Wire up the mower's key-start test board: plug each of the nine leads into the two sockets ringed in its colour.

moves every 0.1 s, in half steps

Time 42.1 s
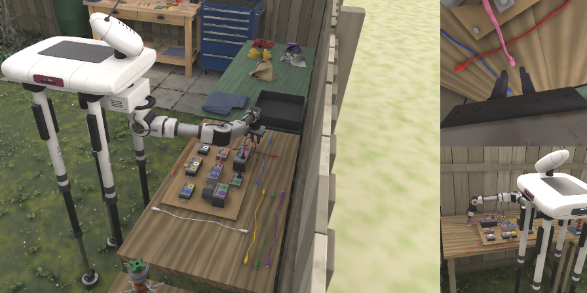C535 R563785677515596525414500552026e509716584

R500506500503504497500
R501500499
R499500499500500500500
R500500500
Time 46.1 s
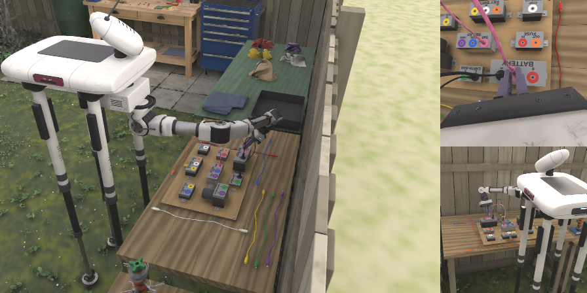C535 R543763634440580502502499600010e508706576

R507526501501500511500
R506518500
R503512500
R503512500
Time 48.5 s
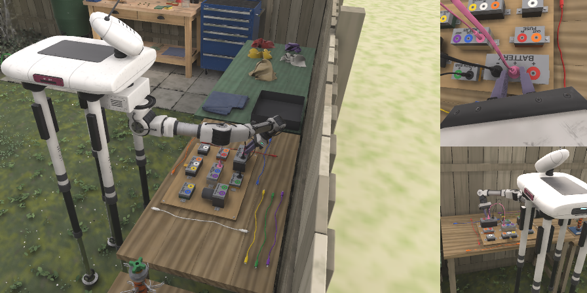C535 R545770634436577502502499600026e509712581

hold
R506494500500500497500e500486500
R518478500501500487500
R530464500499500477500
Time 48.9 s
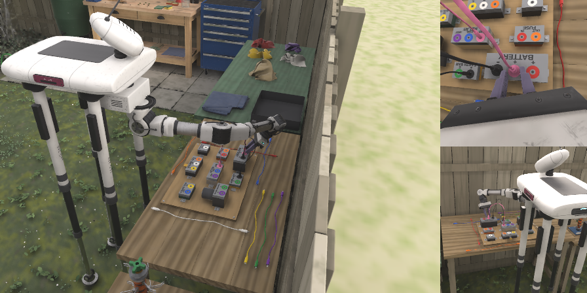C535 R546768634439579502502499600026e509709581

R534460498500500470500
R528458498499500465500
R517452499499500459500
R506448500497500455500e475430440
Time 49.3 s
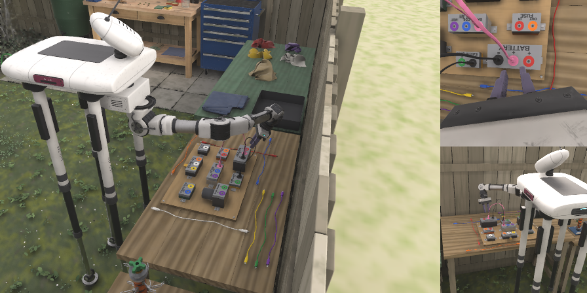C535 R552759634460591501502499600026e507700574

R501452501499500453500e471430442
R500454500499500465500
R500454500500500482500
R501444499
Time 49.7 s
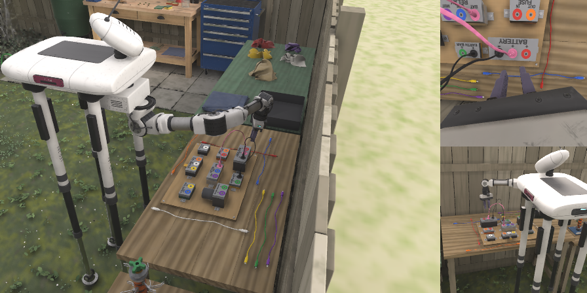C535 R552749634483599501501499600026e502688565

R501426496500502494500e489458498
R499410477501504493500e478448483
R492402452500506492500e465444464
R489416423500506492500e454452443
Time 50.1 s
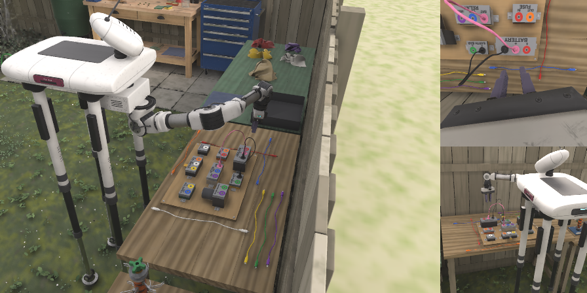C535 R551732630488599501504499600026e498679561

R486438399498504493500e445464427
R483464383498504493500e437478417
R482484376500504492500e434488414
R482496376500504492500e430498416
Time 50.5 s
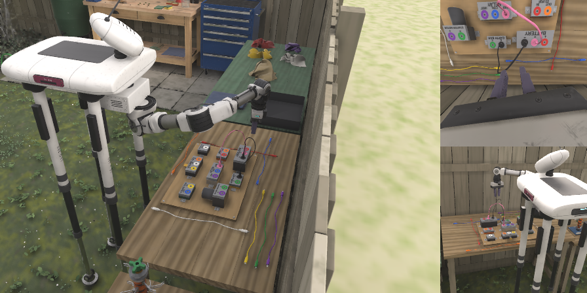C535 R549723607494600501507499600026e486673545

R482498374498504493500e429500423
R483500375498506493500e427500432
R483500375498506493500e426502436
R483500375500506492500e426508442
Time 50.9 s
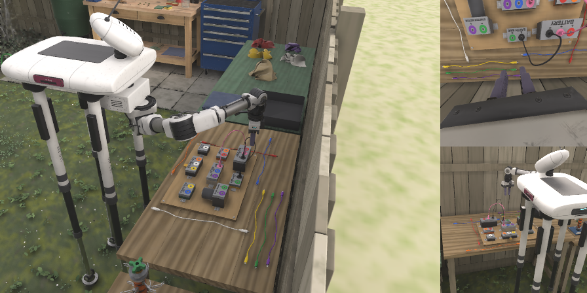C535 R545723581500600500510500599026e471674530

R482500374500504492500e426510448
R482500374498504493500e427510453
R480500375498504493500e431510460
R482500376498506493500e433514464
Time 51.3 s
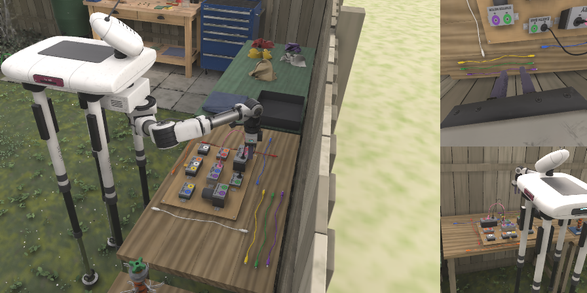C535 R542723556506600500513499599026e456676519

R483504375497506492500e436516470
R484514376497504492500e442520472
R483530381497504492500e446528473
R484552395500504492500e450536474
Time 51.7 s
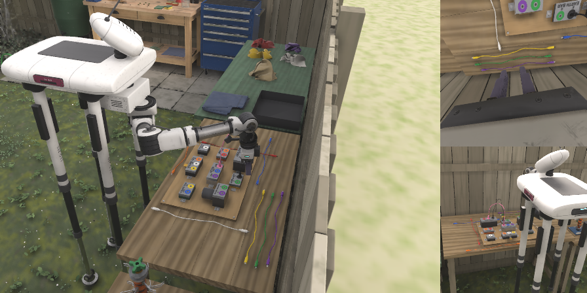C535 R539726530512599498517500599026e444680513

R488580411500506492500
R491602435497506492500
R495616461497504492500e476560482
R498622482497504492500e481558486
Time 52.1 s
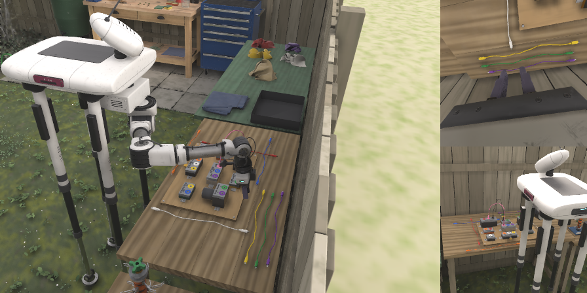C535 R537745516517598497520500598026e437691509

R500624494498504490500e484562488
R500626500498506490500e487564491
R500626500498506490500e490568493
R500614500497504492500e493560496
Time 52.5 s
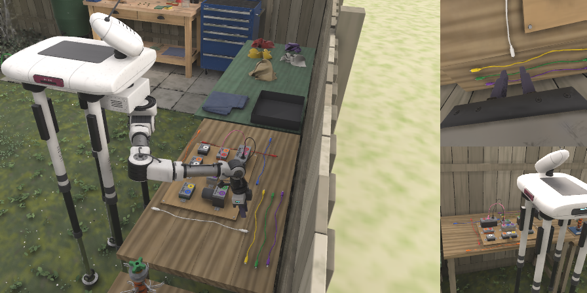C535 R537771515523597494524500597026e434704507

R500594500498504493500
R500570500498504493500
R500548500498506490500
R500530500
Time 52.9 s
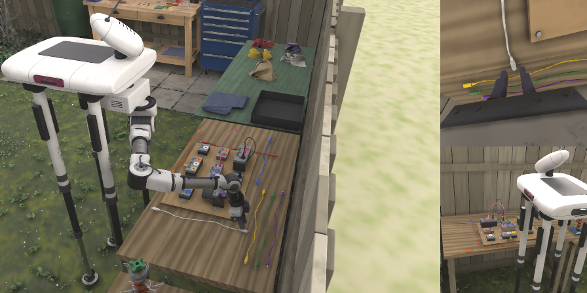C535 R538787514528596492527500596026e432714506

hold
hold
hold
hold
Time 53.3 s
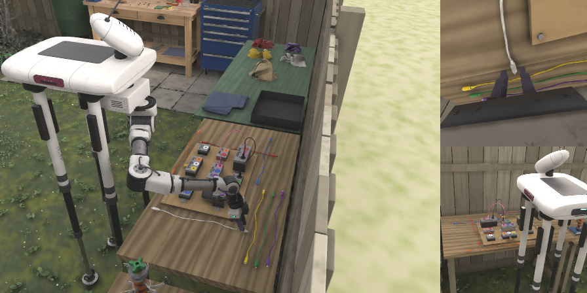C535 R537788514529595492528500596026e432715506

R500500500
R500508500
R500524500499502499500e504506501
R500532500
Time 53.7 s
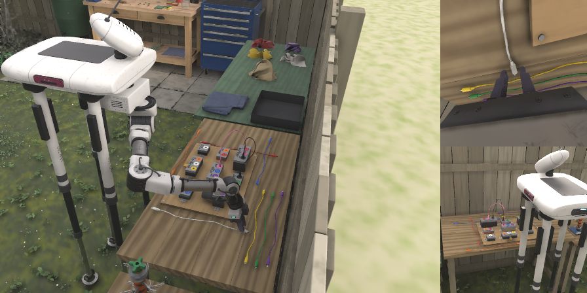C535 R537790514529595491528500596026e432716506

R500526500
R500514500500500500474
hold
R500502500
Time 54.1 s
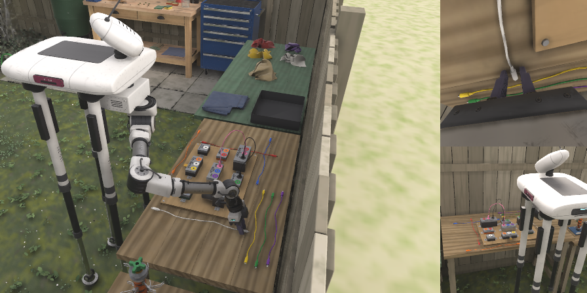C535 R538794514530595491529500596026e433717507

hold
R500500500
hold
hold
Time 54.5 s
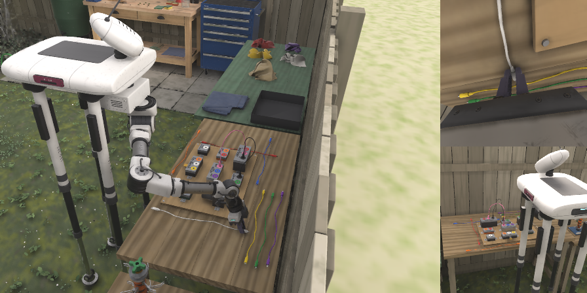C535 R538794514530595491529500596010e433717507

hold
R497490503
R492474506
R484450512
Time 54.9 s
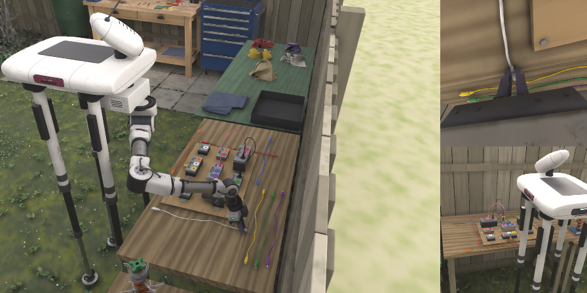C535 R537793515530595491529500596010e432716506

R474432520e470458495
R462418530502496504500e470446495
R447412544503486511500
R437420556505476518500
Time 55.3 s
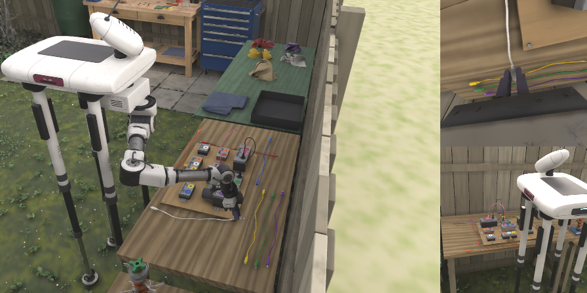C535 R529776521527596492525501597012e426707506

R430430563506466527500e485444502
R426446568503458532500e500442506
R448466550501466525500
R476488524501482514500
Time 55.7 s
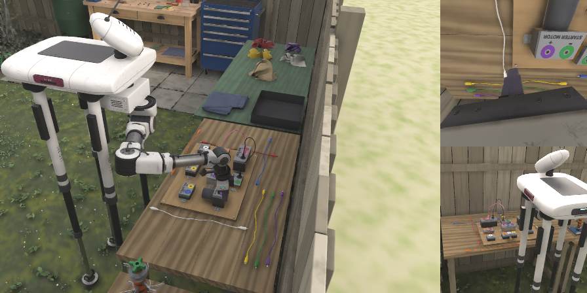C535 R517765532512599498503501600000e423696506

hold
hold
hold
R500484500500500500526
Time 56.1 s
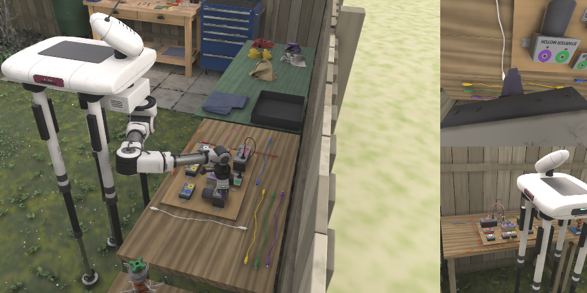C535 R515764533509600499498501600000e424696506

R500472500
R500478500503500500500
R500492500
hold
